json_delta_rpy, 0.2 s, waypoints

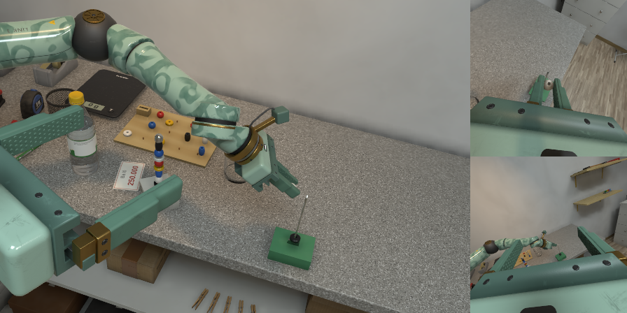R 373 -216 1447, 80 60 -7, 60 -80 -3, 110. L 691 63 1102, 73 -16 -67, -21 -98 0, 18. Base. Camera 375 -514 1699, 25 73 -64, 97 -23 11

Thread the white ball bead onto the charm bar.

{"right": {"position": {"x": -0.4, "y": -0.2, "z": 0.5}, "rotation": {"roll": 0.0, "pitch": -0.1, "yaw": 0.0}}, "left": {"position": {"x": 26.0, "y": -4.1, "z": -1.7}, "grip": 0.11}, "base": {"forward": 0.0, "left": 0.2, "turn_left": 0.0}}
